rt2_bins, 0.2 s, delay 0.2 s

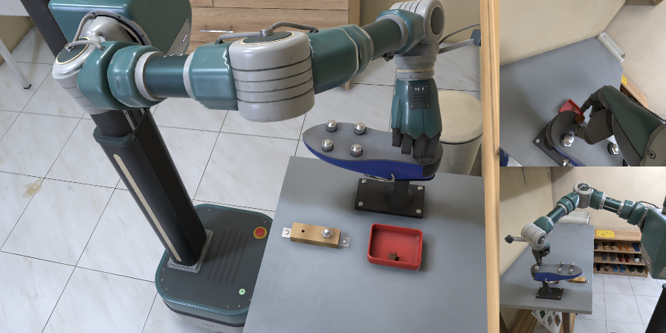R 585 -63 205, 1 0 -100, 21 -98 1, 15, tips 15 26 124, 15 68 126, 6 44 72, -10 40 65, -22 39 58. Base. Camera 545 -635 896, -29 55 -78, 95 28 -16

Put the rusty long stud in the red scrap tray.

0 128 129 128 128 128 44 216 128 128 128 128 128 128 128 128 129 128 128 128 128 128 128 128 128 128
